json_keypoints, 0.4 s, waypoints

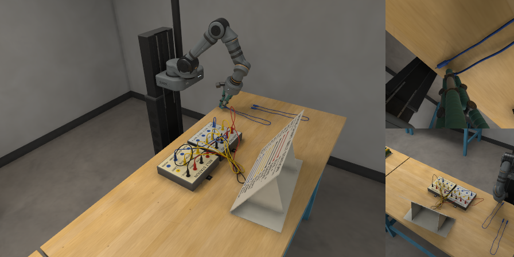R 402 10 31, -42 2 -91, 91 0 -42, 14. Base. Camera 1163 -1201 832, -53 64 -56, 79 61 -5
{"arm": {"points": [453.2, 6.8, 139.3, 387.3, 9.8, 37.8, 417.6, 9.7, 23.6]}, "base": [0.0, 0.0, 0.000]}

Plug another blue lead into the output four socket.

{"arm": {"points": [468.2, -56.6, 267.9, 453.5, -33.9, 150.6, 473.6, -33.8, 149.8]}, "base": [-0.1, 0.1, 0.000]}
